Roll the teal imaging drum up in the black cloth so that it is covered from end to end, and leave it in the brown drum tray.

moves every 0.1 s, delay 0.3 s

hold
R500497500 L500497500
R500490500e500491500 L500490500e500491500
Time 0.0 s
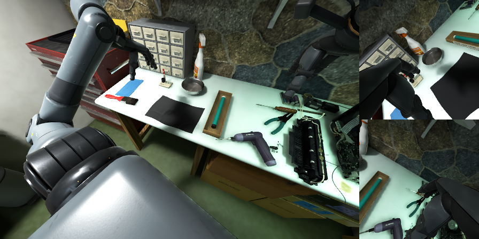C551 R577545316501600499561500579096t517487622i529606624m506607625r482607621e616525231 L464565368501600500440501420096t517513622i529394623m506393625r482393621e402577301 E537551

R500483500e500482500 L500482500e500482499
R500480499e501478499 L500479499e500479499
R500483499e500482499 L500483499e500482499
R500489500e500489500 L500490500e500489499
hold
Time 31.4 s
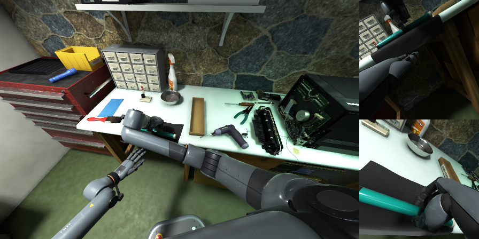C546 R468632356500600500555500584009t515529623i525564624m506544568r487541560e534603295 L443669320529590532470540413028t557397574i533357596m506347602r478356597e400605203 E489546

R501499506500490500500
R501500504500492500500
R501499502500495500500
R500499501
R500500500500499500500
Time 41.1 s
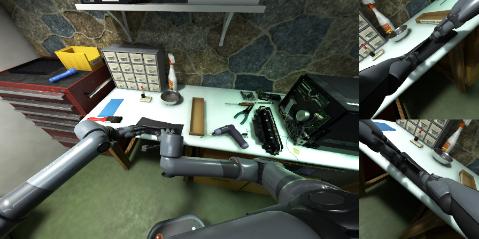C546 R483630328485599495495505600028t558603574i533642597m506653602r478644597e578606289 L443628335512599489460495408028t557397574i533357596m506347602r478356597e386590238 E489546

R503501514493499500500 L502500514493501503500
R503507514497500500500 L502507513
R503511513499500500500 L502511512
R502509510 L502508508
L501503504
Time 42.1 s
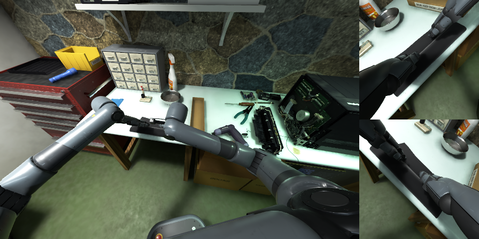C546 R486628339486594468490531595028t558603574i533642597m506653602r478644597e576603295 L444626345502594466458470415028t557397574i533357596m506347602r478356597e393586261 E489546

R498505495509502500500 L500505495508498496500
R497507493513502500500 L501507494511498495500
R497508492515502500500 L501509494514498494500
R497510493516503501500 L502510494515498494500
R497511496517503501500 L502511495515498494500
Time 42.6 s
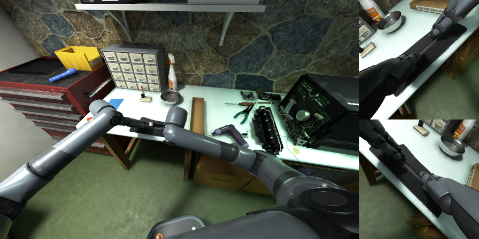C546 R486629338486596476492523597028t558603574i533642597m506653602r478644597e577604293 L444628345505596473458477412028t557397574i533357596m506347602r478356597e391588256 E489546

R497513497516503501500 L503513497515498493500
R497514499516503501500 L504515498515497493500
R497515500516503501500 L504515499515497493500
R498513501515502501500e501502495 L504513499514498494500
R498511501513502501500 L503511499512498496500
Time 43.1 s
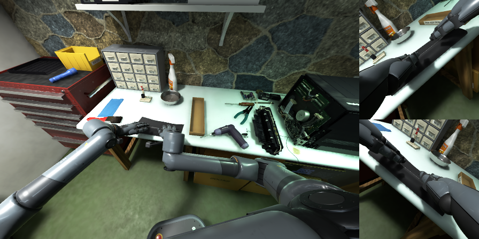C546 R484635336484599507497493600028t558603574i533642597m506653602r478644597e580607288 L446633343517598501461507408028t557397574i533357596m506347602r478356597e389595239 E489546

R499510502510501500500 L502510500509499497500
R499510502506501500500 L501511501506499497500
R499507502503501500500 L501508501
R500503501 L501504500
L500502500500500500500r500500501
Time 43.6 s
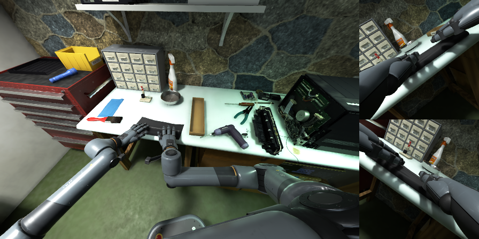C546 R483642337484593532501467594028t558603574i533642597m506653602r478644597e580609284 L447640344526593525467533411028t557397574i533357596m506347602r478356597e394603227 E489546

hold
Rr500499501 Li500501501r500501502
R500501500 Lr500502503
L501502499
R500502500 Lr500503504
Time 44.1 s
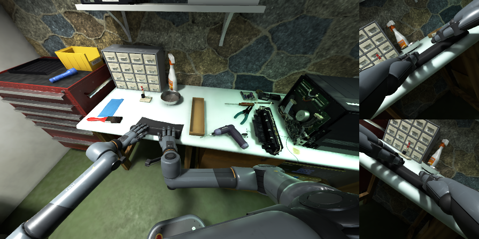C546 R483644338484592535501465594028t558603574i533642597m506653602r478645596e580610284 L447642345528592528468536412028t557397574i533357596m506347602r478354595e395604226 E489546

L500503499i500501501r500504505
hold
Rr500498502 L500503500r501505506
Lr501506506
Rr500498503
Lr500504503
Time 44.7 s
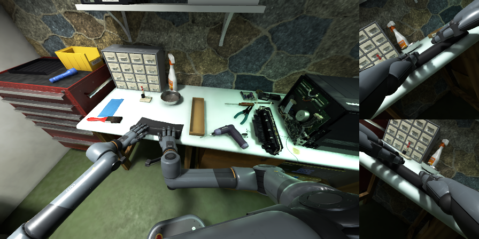C546 R483644338484592535501464593028t558603574i533642597m506653602r478645596e580610284 L447642345528592529468537413028t557397574i533357596m506347602r478354595e396604226 E489546

hold
Rr500497504 Lr500502502
Rr500496504 Li500500501
R500502505r500497503 L501503505
R502504513r500497503 L502505514r500501502
R504505522r500497503 L503506521i500500499
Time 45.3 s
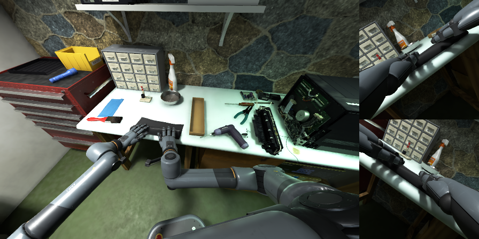C546 R483644338484592535501464593028t558603574i533642597m506653602r478646595e580610284 L448642345528592528468537413028t557397574i533357596m506347602r478357598e396604226 E489546

R505505527 L504505526
R505505528 L505505528r500499500
R505504528r500501499 L505506528i500499498
R505503528r500502498 L505506528i500499498r500499499
R505504528500500501500 L504506528i500499497r500499499
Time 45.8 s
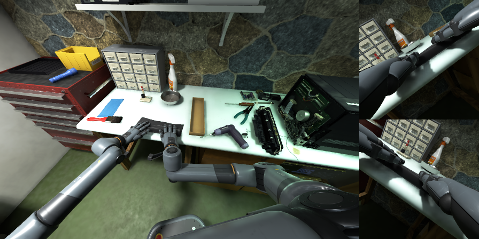C546 R484646346484592535501465594028t558603574i533642597m506653602r478642599e580608286 L449644353528592528468536412028t557397574i533357596m506347602r478357599e398605234 E489546

R505504528 L504506528i500499498r500500499
R505505528 L504506528i500499498r500499499
R505506528 L504507528t502501500i500498497r500500499
R505506528t499500501 L504508529
R505506529 L504507529500499502500t502501501i500497497
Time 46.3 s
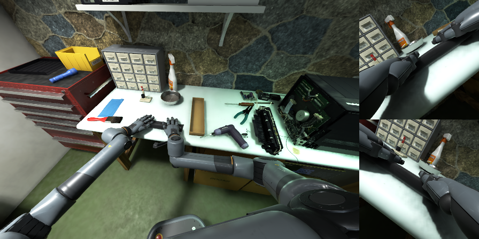C546 R487647362483592535501464593028t558603574i533642597m506653602r478644598e579606290 L452644368529591528469537412027t558397574i533359599m506347602r478356597e402605249 E489546

R505507529 L504508529t503501501
R506509529 L504509529i500497497
R506510530 L503510530t497499501i500498497
R506510528 L502510529t495498501r500500501
R505509524 L501509525
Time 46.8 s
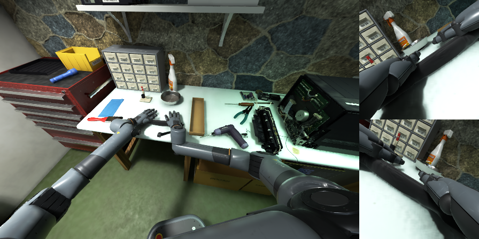C545 R489647378483592535501464593028t558603574i533642597m506653602r478644597e576603295 L455644384529592528469537412029t562398574i533358597m506347602r478356596e409602264 E489546

R503508517 L500507517t495498500i500499498
Rt499501500 Lt497499500i500499498
L499506502t497499500i500499498
R500506500
Rt499501500 Lr500500499
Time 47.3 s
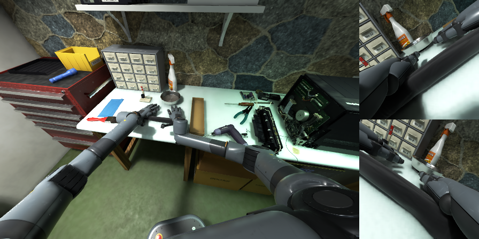C546 R491648390483592534502466594028t558603574i533642597m506653602r478644597e572601298 L457645397528592527468535412027t558397574i533358598m506347602r478356597e417595277 E489546

R500504500t499501500 L499504499
R500496500 L499495499t501500500
R499485500t501500500 L497485497
R494474498498504499500e497492508 L490479485t501500500
R489469496494509499500e486490513 L482480470t501500500
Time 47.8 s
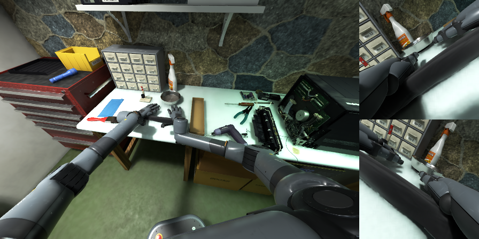C546 R492648391483593534502466594028t558603574i533642597m506653602r478644597e572601299 L457645397527592527468535412026t556396574i533360600m506347602r478356597e418595277 E489546

R484470494491512499500t501500500 L474486461502500499500t501500500r500500501
R482474495490514498500t499500500 L471491458t501500500
R482477495490514498500t499500500 L471493457501500499500t502501500
R483477495490514498500t497501500 L472493456t501500500
R484476495489514498500t498501500 L472492456500500499500t499500500
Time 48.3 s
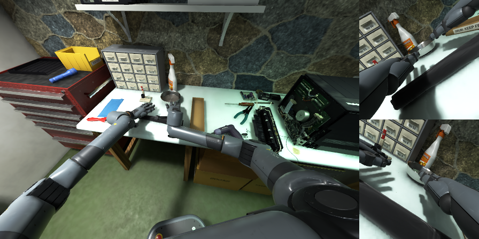C546 R488635389488595528513473595028t559603574i533642597m506653602r478644597e568597303 L449637386527592529469537412027t558397574i533360600m506347602r478355596e405598265 E489546

R484476495489514498500t498501500 L471492456501500498500t498499500r500500499
R484477496490513498500t501500500 L471493458t500499500
R485479496491512498500t501500500 L473493460t499499500
R488484497493510498500 L479494468
R492489498495507499500t499500500 L485496478500500499500t501500500
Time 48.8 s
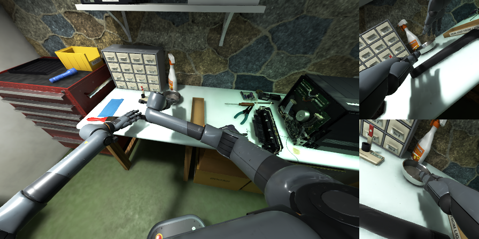C546 R479623386496599511538491592028t557604574i533642597m506653602r478644597e547591308 L433632362528591531470540413027t560398574i533360600m506347602r478356597e390595240 E489546

R497494499t501500500 L492498489t499500500r500500501
Rt499500500 L498500497500500500500
R501501501500500500500 Lt498499500
Rt499500500
Lr500500499
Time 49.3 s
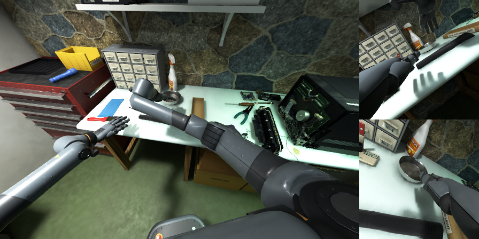C546 R474615384500600500552500585028t558603574i533642597m506653602r478644597e534583310 L423630348529590532470541414027t560397574i533360600m506347602r478356596e382586225 E489546

Rt501500500
Rt511492504i499496505m500493507r500499501 Lt501500500r500500499
Rt523467520i498485515m500455523r502480515
Rt513438538i497476520m500410509r507429519
Rt480415545i497469520m500406470r508403485
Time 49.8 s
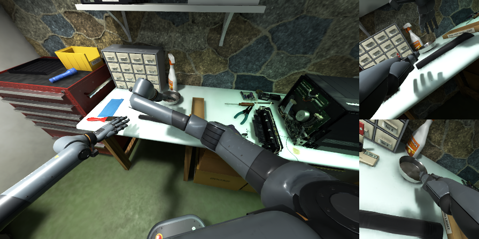C546 R474615384500600500552500585028t558603574i533642597m506653602r478644597e534583310 L423630347529590532470540414026t559397574i533360600m506347602r478356597e382586225 E489546

Rt445418531i497477513m500440451r506425456
Rt448447513r502467455 Lt498499500
Rt469469498m500497487r500494479
Rt487486497m500500496r500499493
R500500499t492500499i500497501r500500495 Lt500501500
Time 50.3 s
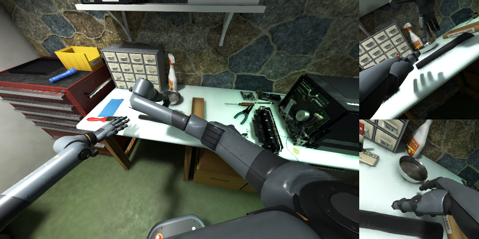C546 R474615384500600500552500585045t553517624i530610621m506547589r487546591e534583310 L423630347529590532470540414027t561398574i533360600m506347602r478356596e382586225 E489546

R500503498t494511501i499492502r500500497 Lt501500500
R500508497i499489501 Lt499500500
R500513495t500510500i499487500
R500515493t500505500i499490499
R500517493i499489500
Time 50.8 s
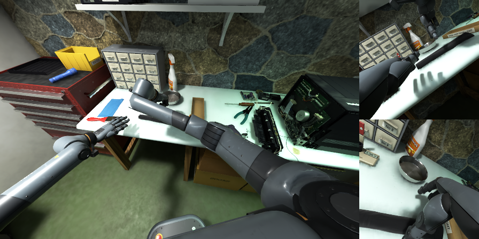C546 R474615384500600500552500585065t517492623i529602625m506544575r487540567e534583310 L423630348529590532470540414027t559397574i533360600m506347602r478356596e382586225 E489546

R500518494t500504498i500494500e504507497
R500516495t500502500i500498500e504505498
R501513498t500504500i500494500r500500499
R500510500t500501500i500498500
R500508500t500503500
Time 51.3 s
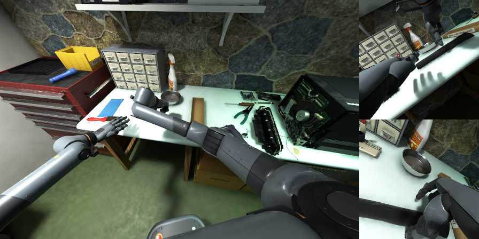C546 R474624381500600500552500585044t517504624i527584625m506544575r487540567e536588308 L423630348529590532470540414027t558397574i533360600m506347602r478356596e382586225 E489546

R500507499t500503500
R500507499r500500501
R500507500t500503500
R500506500t500503500i500494500r500501500
R500505500t500501500i500499500r500501500
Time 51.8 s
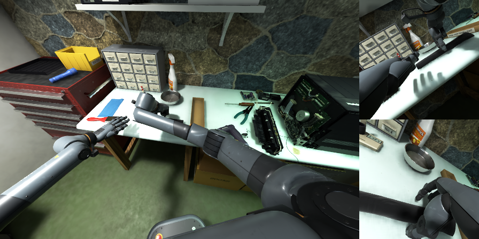C546 R474629380500600500552500585039t517508624i527582625m506544575r487540566e536589307 L423630347529590532470540414027t558397574i533360600m506347602r478356596e382586225 E489546

R500505500t500503500i500497500r500500499
Rt499500500i500503500r500499500
hold
Rt500499500
hold
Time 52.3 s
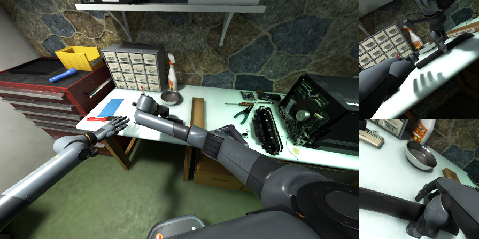C546 R474633380500600500552500585034t517511624i526579625m506544575r487541567e536590306 L423630347529590532470540414027t558397574i533360600m506347602r478356596e382586225 E489546

Ri500499500
Rt500505500i500495500
hold
Ri500495500
Rt500504500i500495500
Ri500495500
Rt500504500i500495500
